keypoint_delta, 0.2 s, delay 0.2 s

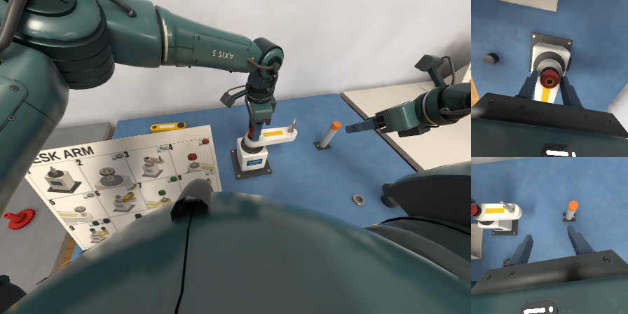R 339 290 315, -22 81 54, 92 -1 39, 69. L 57 354 354, -1 100 1, -15 -1 99, 44. Base. Head -12 54. Camera 528, 0 81 58, 100 0 0

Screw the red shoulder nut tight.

R500500500 L500500500511501459489500541
